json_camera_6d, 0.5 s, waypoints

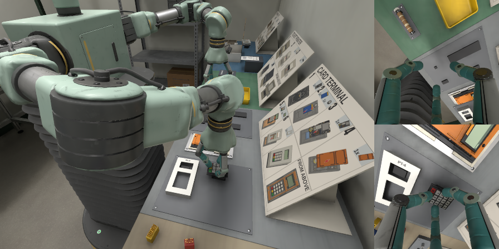R 86 122 569, 3 80 60, 97 13 -22, 29, tips 0 -18 144, 22 8 146, -24 10 146. L 123 -191 841, 3 80 60, 97 13 -22, 62, tips 0 39 147, 34 -19 147, -34 -20 147. Base. Camera 486, -3 -80 -60
{"right": {"position": [0.086, 0.122, 0.569], "rotation": [0.257, -0.582, 0.772, 0.966, 0.132, -0.223], "gripper": 0.029, "thumb": [0.000, -0.018, 0.144], "index": [0.022, 0.008, 0.146], "middle": [-0.024, 0.010, 0.146]}, "left": {"position": [0.123, -0.191, 0.841], "rotation": [0.254, -0.584, 0.771, 0.967, 0.127, -0.223], "gripper": 0.062, "thumb": [0.000, 0.039, 0.147], "index": [0.034, -0.019, 0.147], "middle": [-0.034, -0.020, 0.147]}, "base": [0.000, 0.000, 0.000]}

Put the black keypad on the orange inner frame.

{"right": {"position": [0.082, 0.099, 0.569], "rotation": [0.266, -0.580, 0.770, 0.964, 0.138, -0.228], "gripper": 0.014, "thumb": [0.000, -0.017, 0.143], "index": [0.010, 0.005, 0.141], "middle": [-0.012, 0.007, 0.141]}, "left": {"position": [0.123, -0.191, 0.841], "rotation": [0.254, -0.584, 0.771, 0.967, 0.127, -0.222], "gripper": 0.063, "thumb": [0.000, 0.039, 0.147], "index": [0.034, -0.019, 0.147], "middle": [-0.034, -0.020, 0.147]}, "base": [0.000, 0.000, 0.000]}
